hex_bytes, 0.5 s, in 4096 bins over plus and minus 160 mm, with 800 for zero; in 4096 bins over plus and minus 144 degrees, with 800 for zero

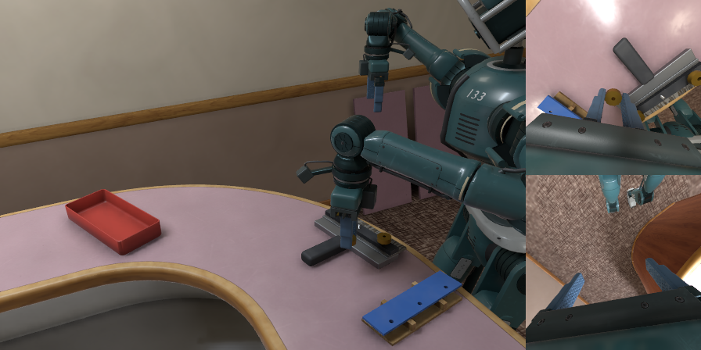R 295 413 1250, 0 100 0, -5 0 -100, 110. L 141 510 729, 0 100 0, 38 -1 92, 28. Base. Camera 590, -2 45 89, 100 5 0

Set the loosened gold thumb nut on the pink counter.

8008008008008008000007FA76BAC08028018A7CA4800800800
